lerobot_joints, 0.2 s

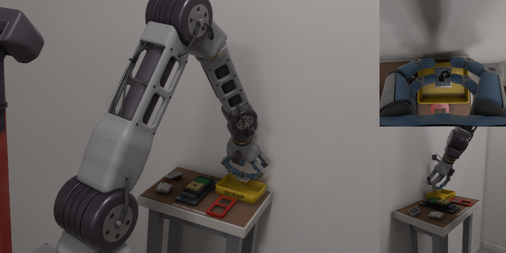R joints 13 24 116 34 12 46, 903 -107 57, 51 0 -86, -1 -100 0, 26, tips 18 -21 131, 18 21 131, -18 23 132, -18 -22 132. Torso joints 338. Camera -424 -529 678, 85 40 -34, 45 -89 8
{"j1.pos": 12.8, "j2.pos": 24.3, "j3.pos": 115.9, "j4.pos": 33.6, "j5.pos": 11.7, "j6.pos": 46.2, "grip.pos": 21, "thumb_x.pos": 18.3, "thumb_y.pos": -20.9, "thumb_z.pos": 130.7, "index_x.pos": 18.4, "index_y.pos": 21.0, "index_z.pos": 130.6, "middle_x.pos": -18.4, "middle_y.pos": 22.6, "middle_z.pos": 131.7, "ring_x.pos": -18.4, "ring_y.pos": -22.3, "ring_z.pos": 131.9, "t1.pos": 338.2}

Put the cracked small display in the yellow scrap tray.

{"j1.pos": 12.8, "j2.pos": 24.4, "j3.pos": 116.0, "j4.pos": 33.8, "j5.pos": 11.5, "j6.pos": 46.0, "grip.pos": 21, "thumb_x.pos": 18.3, "thumb_y.pos": -20.8, "thumb_z.pos": 130.7, "index_x.pos": 18.4, "index_y.pos": 21.3, "index_z.pos": 130.0, "middle_x.pos": -18.4, "middle_y.pos": 18.6, "middle_z.pos": 129.7, "ring_x.pos": -18.4, "ring_y.pos": -18.2, "ring_z.pos": 130.0, "t1.pos": 338.2}
